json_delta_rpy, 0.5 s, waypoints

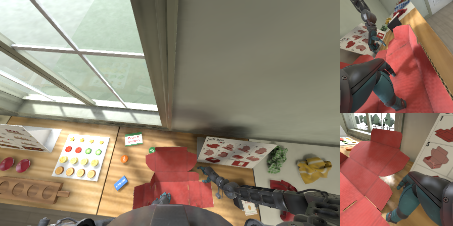R 97 -228 28, -19 40 -89, 94 34 -5, 49, tips 15 3 124, 15 90 125, 6 44 74, -10 40 66. L -45 46 17, 15 6 -99, -36 93 0, 50, tips 14 -3 124, 14 -92 125, 6 -43 73, -10 -40 65. Base. Head 0 69. Camera 216 0 963, 36 0 -93, 0 -100 0

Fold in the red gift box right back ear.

{"right": {"position": {"x": -43.1, "y": 18.9, "z": 10.0}, "rotation": {"roll": 0.4, "pitch": -1.4, "yaw": -1.5}, "thumb": {"thumb_x": 0.5, "thumb_y": 0.2, "thumb_z": 0.0}, "index": {"index_x": 0.0, "index_y": 0.2, "index_z": 0.0}, "middle": {"middle_x": 0.0, "middle_y": 0.0, "middle_z": 0.4}, "ring": {"ring_x": 0.0, "ring_y": -0.2, "ring_z": -0.2}}, "left": {"position": {"x": 3.5, "y": 5.5, "z": -8.9}, "rotation": {"roll": 0.8, "pitch": -0.2, "yaw": 0.1}, "thumb": {"thumb_x": 0.9, "thumb_y": 0.7, "thumb_z": 0.2}, "index": {"index_x": 0.9, "index_y": 1.5, "index_z": 0.2}, "middle": {"middle_x": 0.0, "middle_y": 0.0, "middle_z": -0.3}, "ring": {"ring_x": 0.0, "ring_y": 0.2, "ring_z": -0.6}}, "base": {"forward": 0.1, "left": 0.0, "turn_left": 0.0}, "head": {"pan": 0.0, "tilt": -0.1}}
